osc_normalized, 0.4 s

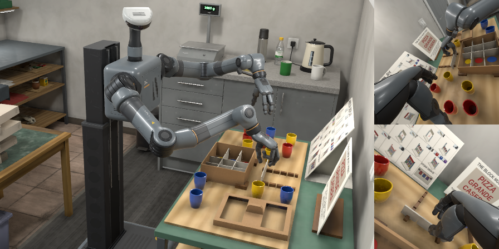R 678 -92 88, 0 0 -100, 100 -1 0, 24, tips 17 27 124, 25 67 125, 6 67 125, -13 40 67. L 595 206 212, -1 0 -100, -70 72 1, 96, tips 17 13 122, 29 -106 123, 6 -107 125, -13 -40 67. Base. Camera 824 -1721 878, -27 89 -37, 95 31 5

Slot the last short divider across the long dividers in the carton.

[0.003, -0.001, -0.045, 0.000, 0.000, 0.000, 0.71, 0.000, 0.032, 0.000, -0.006, -0.039, 0.002, 0.000, -0.033, 0.000, 0.000, 0.000, 0.000, 0.013, 0.006, -0.011, 0.000, 0.000, 0.014, -0.81, 0.001, -0.062, 0.012, -0.006, 0.060, 0.006, 0.000, 0.064, 0.000, 0.000, 0.000, 0.000, 0.000, 0.000, 0.000]
